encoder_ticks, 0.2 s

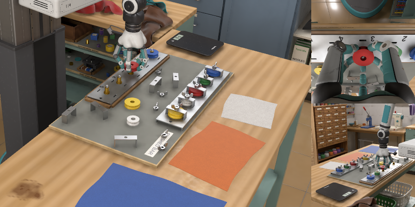R joints -7 30 137 0 13 -36, 399 43 63, 0 0 -100, 72 69 0, 50, tips 0 -31 146, 31 -10 145, 20 27 146, -20 27 146, -31 -11 146. Torso joints 806. Camera 1429 -1388 997, -45 72 -53, 82 57 7
1966,2387,3605,2044,2200,1636,50,0,-31,146,31,-10,145,20,27,146,-20,27,146,-31,-11,146,806

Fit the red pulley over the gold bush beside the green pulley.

1967,2385,3610,2045,2196,1635,35,0,-20,142,18,-5,140,11,15,140,-11,14,140,-18,-5,141,806
